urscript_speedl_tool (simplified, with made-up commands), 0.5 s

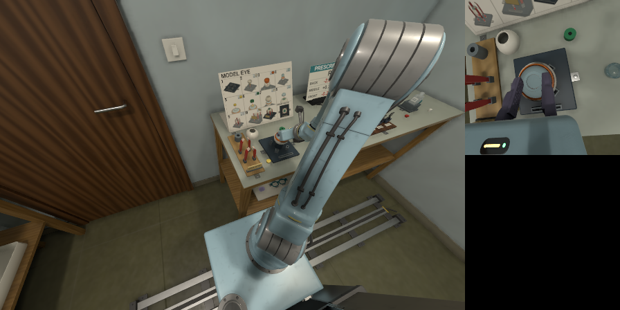R 252 495 534, -25 68 69, 94 1 34, 32. Base. Camera 601, 0 78 63, 100 0 0

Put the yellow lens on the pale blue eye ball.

speedl(in_tool([0.006, 0.000, -0.007, 0.01, -0.01, -0.01]), a=5)
rq_move(106)
set_base([0.000, 0.000, 0.000])
